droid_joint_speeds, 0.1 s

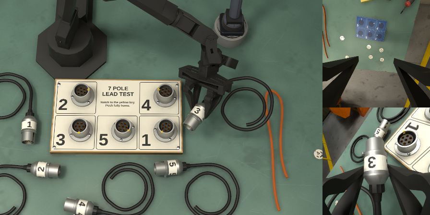R joints 74 13 107 -48 60 -35, 301 -107 108, 66 -4 -75, -56 -69 -46, 39. L joints -1 -2 82 3 102 1, 397 469 283, -2 -5 -100, -3 100 -5, 66. Camera 842 -258 1405, -39 3 -92, 1 100 3

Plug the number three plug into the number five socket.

[-0.01, -0.25, 0.21, -0.08, 0.04, 1.14, 0.47, 0.00, 0.00, 0.00, 0.00, 0.00, 0.00, 0.00]
